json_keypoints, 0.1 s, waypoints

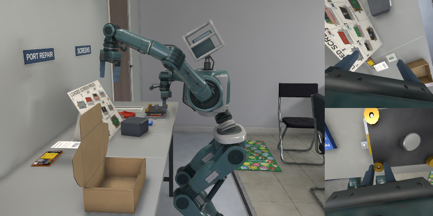R 288 -147 59, 2 2 -100, 11 -99 -2, 27. L 492 375 330, 13 -2 -99, -72 69 -10, 110. Base. Camera 119 1688 504, 10 -97 -23, -100 -10 -1
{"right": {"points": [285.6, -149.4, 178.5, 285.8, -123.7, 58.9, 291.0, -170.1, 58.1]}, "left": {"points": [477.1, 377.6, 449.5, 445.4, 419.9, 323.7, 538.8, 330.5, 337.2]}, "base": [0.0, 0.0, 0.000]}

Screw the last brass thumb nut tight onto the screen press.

{"right": {"points": [287.6, -149.0, 178.5, 290.0, -127.4, 58.9, 291.1, -166.1, 58.2]}, "left": {"points": [477.6, 377.4, 449.3, 445.8, 419.7, 323.5, 539.2, 330.4, 337.0]}, "base": [0.2, -0.1, 0.000]}
